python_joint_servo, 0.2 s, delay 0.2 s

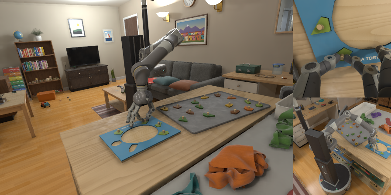R joints 15 69 -62 91 46 75 1, 412 -490 41, 0 0 -100, -46 -89 0, 6, tips 0 -17 176, 30 95 177, 0 13 178, -30 95 177. Torso joints 791. Base. Camera 1021 -1159 476, -62 72 -32, 77 63 -8
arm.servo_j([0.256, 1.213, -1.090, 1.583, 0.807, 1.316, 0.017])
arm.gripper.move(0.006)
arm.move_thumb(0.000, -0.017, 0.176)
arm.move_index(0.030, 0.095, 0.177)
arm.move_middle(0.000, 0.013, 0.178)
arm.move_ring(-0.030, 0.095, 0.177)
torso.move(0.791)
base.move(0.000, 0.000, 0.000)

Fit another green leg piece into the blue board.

arm.servo_j([0.256, 1.213, -1.090, 1.584, 0.808, 1.316, 0.017])
arm.gripper.move(0.013)
arm.move_thumb(0.000, -0.020, 0.176)
arm.move_index(0.030, 0.094, 0.177)
arm.move_middle(0.000, 0.016, 0.178)
